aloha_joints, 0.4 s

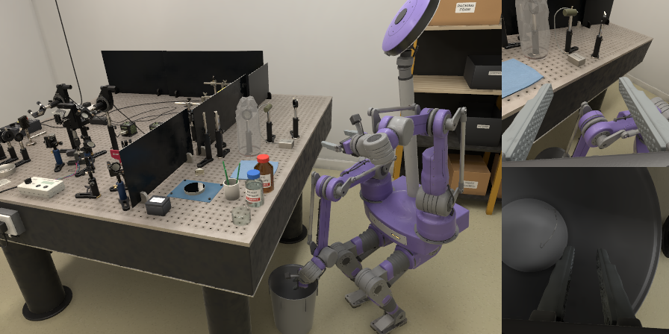R joints -19 72 157 142 -91 50, 397 -138 250, -1 -59 -81, -46 -72 53, 26. L joints 22 -2 65 74 114 84, 362 84 1078, -12 -97 -23, -97 6 26, 80. Torso joints 44. Camera 1097 1045 1576, -35 -82 -45, -90 42 -6
[0.377, -0.036, 1.127, 1.293, 1.994, 1.471, 1.00, -0.329, 1.264, 2.738, 2.481, -1.587, 0.880, 0.33, 0.044]

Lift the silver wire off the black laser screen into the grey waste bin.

[0.377, -0.036, 1.128, 1.293, 1.994, 1.471, 1.00, -0.338, 1.108, 2.712, 2.481, -1.592, 0.887, 0.50, 0.044]
